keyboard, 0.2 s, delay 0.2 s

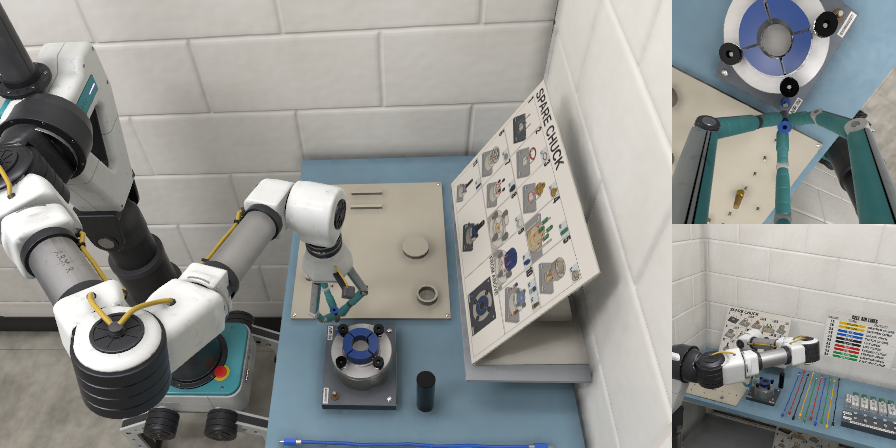R -94 996 628, 0 100 0, -100 0 7, 11, tips 0 -9 198, 8 7 199, -14 6 199. Base. Camera 1073, -7 76 64, 100 9 0

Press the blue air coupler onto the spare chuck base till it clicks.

-
